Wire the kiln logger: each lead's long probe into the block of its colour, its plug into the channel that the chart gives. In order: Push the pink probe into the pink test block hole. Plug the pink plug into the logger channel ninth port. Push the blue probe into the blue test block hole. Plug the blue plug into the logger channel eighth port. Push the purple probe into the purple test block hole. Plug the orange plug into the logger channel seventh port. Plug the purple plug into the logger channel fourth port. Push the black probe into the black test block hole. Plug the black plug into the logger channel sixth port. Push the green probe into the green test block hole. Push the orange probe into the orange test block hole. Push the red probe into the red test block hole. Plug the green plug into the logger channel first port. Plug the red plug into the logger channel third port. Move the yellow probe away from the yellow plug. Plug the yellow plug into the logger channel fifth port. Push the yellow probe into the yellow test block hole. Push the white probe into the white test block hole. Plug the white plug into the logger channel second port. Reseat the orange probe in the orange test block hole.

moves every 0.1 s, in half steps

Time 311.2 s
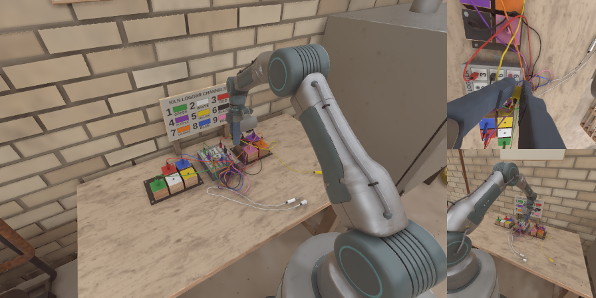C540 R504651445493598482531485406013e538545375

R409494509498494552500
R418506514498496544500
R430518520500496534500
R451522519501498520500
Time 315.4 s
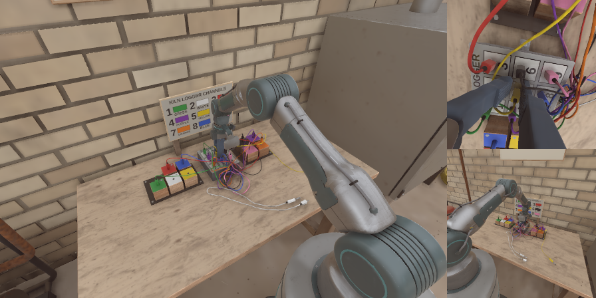C540 R487676451494599492538495408019e527564381

R502498496501500498500
R502494496
R502486496
R502466494
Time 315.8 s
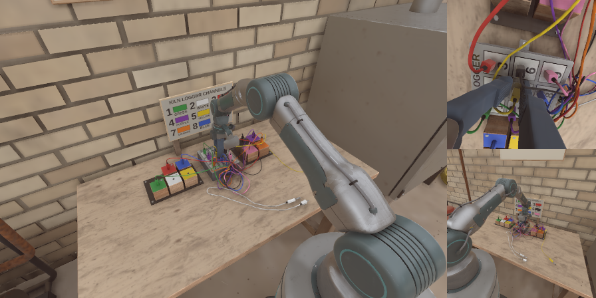C540 R487675451495600492538495408019e526563381

R505448493
R505428493
R504416495
R511408496
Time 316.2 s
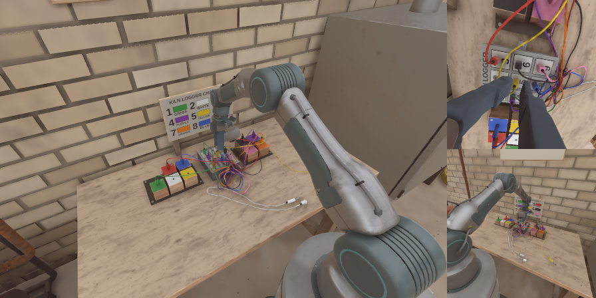C540 R488662450495600493538495408019e528555378

R527414494500502496500
R566442487500508480500
R606476480500514463523
R630498477501518455500
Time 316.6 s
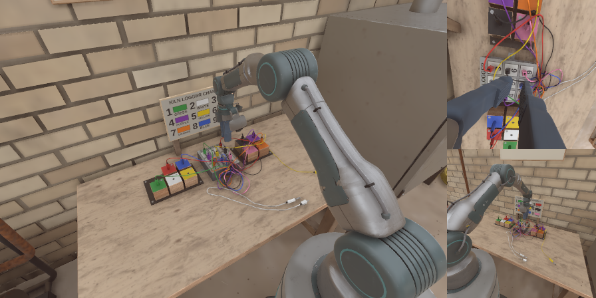C540 R497650449503600493534492406019e532546374

R639506478503518454500
R642512476501516454500
R640514476503514453500
R639516476502514453500
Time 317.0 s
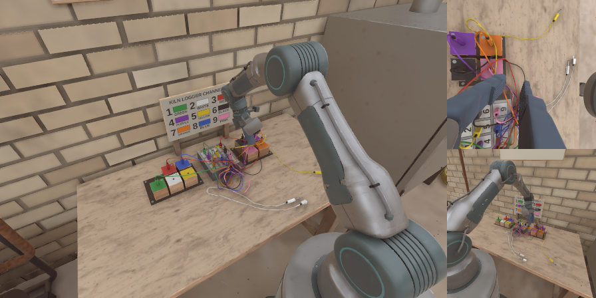C540 R528652444536593492517485403041e536543373

R638518476503512453500
R638522476503510453500
R637524475504510454500
R635524477504508455500
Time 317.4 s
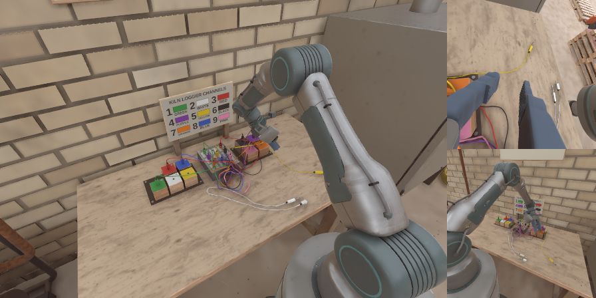C540 R556656440562578490504484401042e540545376

R635526476504506455500
R633530476503504457500
R629534477503502459500
R624538478504500461500
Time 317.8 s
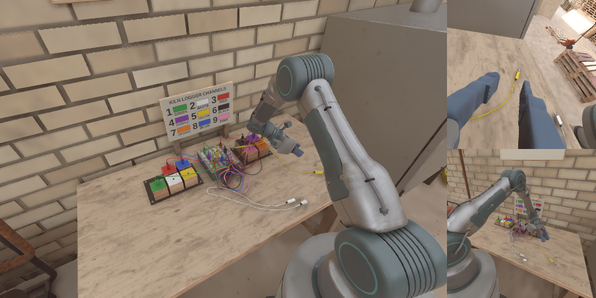C540 R584662435581557488496486401042e546553383

R615542479504498465500
R598544481503498471500
R578544484501498479500
R551540488501498487500
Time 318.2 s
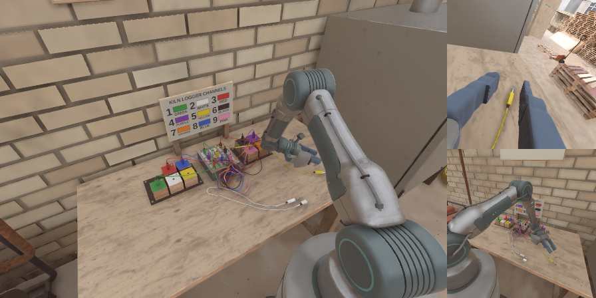C540 R604671432591540490494489401042e552564390

R530534492
R511520496
R505510497
hold
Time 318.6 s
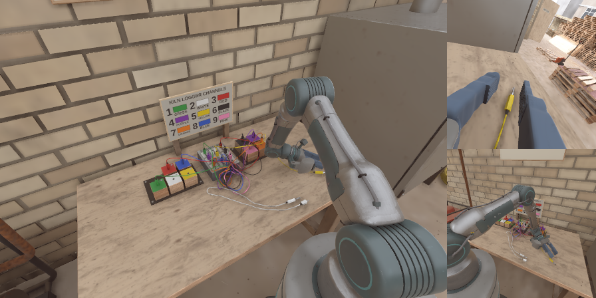C540 R608677432592537490494489401042e554569392

R500500497
hold
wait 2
R500504497500502500479
R500512497
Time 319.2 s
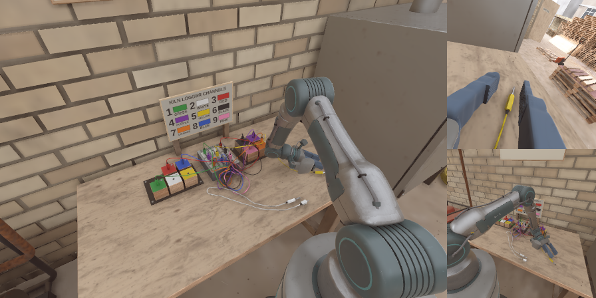C540 R608677432592537490494489401041e554570392

R501526496500502500500
R501532496500502500500
R500534497
R500526497
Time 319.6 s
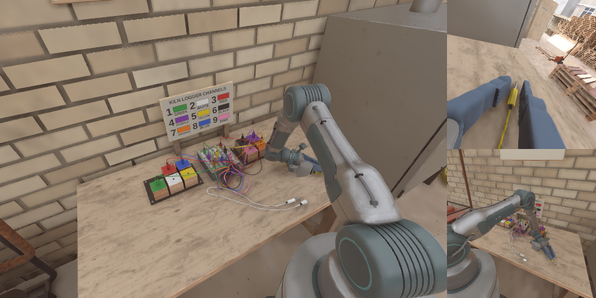C540 R609684431592537488492489401021e554576394

R500518497
R500510497500500500495
R500506497
R500504497
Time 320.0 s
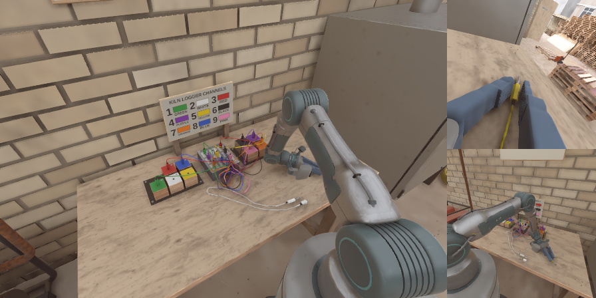C540 R609687431592537488492489401015e554579394

hold
hold
R500502497500500500485
hold
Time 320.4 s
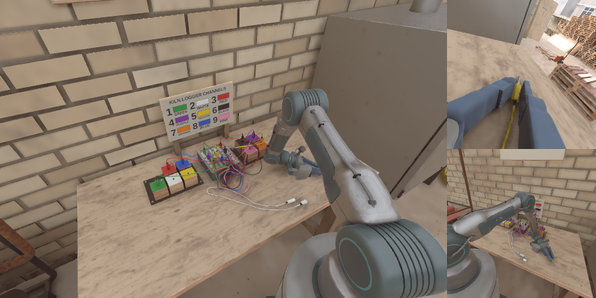C540 R609687432592537489492489401013e554579394

hold
hold
hold
hold
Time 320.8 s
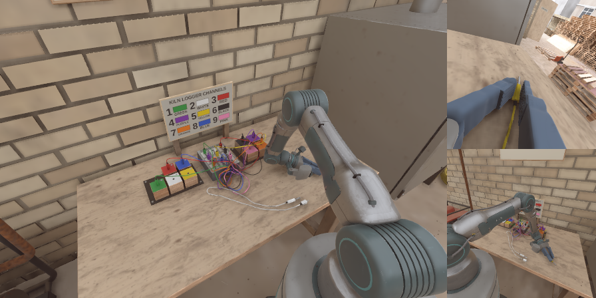C540 R609687431592537488492489401011e554579394

R498498496
R495492496
R488482495502500501500
R478470495504500501500
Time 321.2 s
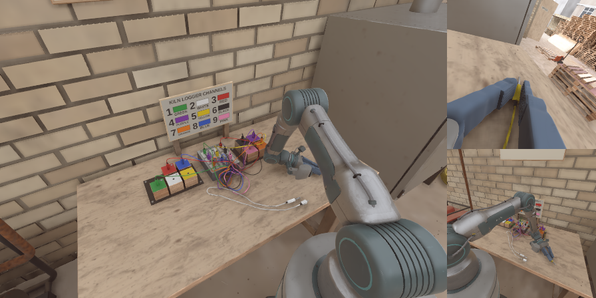C540 R608686431592537489492489401010e554578394

R458460492511500506500
R435456491519502511500
R413454490529504517500
R399454487534504523500
